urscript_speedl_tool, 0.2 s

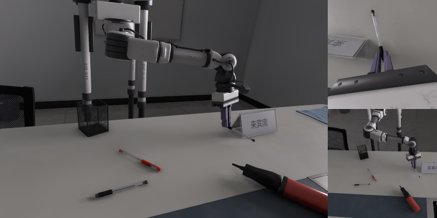R 258 317 716, 16 97 -16, -71 0 -70, 9. Camera 372, 3 36 93, 100 -8 0

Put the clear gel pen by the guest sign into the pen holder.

speedl(in_tool([-0.045, 0.070, -0.094, -0.11, -0.34, 0.61]), a=5)
rq_move(254)
